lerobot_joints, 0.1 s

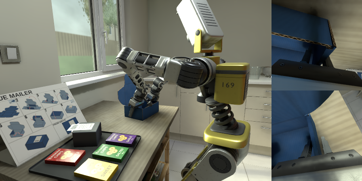R joints 92 42 -115 106 -121 58 76, 503 -176 30, 42 1 -91, 2 -100 0, 31. L joints 106 7 -132 95 -106 50 100, 496 33 30, 41 2 -91, -5 100 0, 32. Torso joints 380. Base. Camera -179 835 403, 61 -77 -20, -79 -62 -3
{"right_j1.pos": 92.5, "right_j2.pos": 41.8, "right_j3.pos": -115.4, "right_j4.pos": 105.8, "right_j5.pos": -121.2, "right_j6.pos": 57.9, "right_j7.pos": 75.7, "right_grip.pos": 28, "left_j1.pos": 105.6, "left_j2.pos": 6.7, "left_j3.pos": -132.0, "left_j4.pos": 95.2, "left_j5.pos": -106.0, "left_j6.pos": 50.2, "left_j7.pos": 100.3, "left_grip.pos": 29, "t1.pos": 380.2, "forward.pos": 0.0, "left.pos": 0.0, "turn_left.pos": 0.0}

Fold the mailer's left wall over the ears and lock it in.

{"right_j1.pos": 92.2, "right_j2.pos": 42.1, "right_j3.pos": -115.4, "right_j4.pos": 106.2, "right_j5.pos": -122.8, "right_j6.pos": 57.7, "right_j7.pos": 76.6, "right_grip.pos": 34, "left_j1.pos": 105.3, "left_j2.pos": 6.7, "left_j3.pos": -131.9, "left_j4.pos": 96.0, "left_j5.pos": -109.2, "left_j6.pos": 50.8, "left_j7.pos": 103.0, "left_grip.pos": 32, "t1.pos": 381.0, "forward.pos": 0.0, "left.pos": 0.1, "turn_left.pos": 0.0}
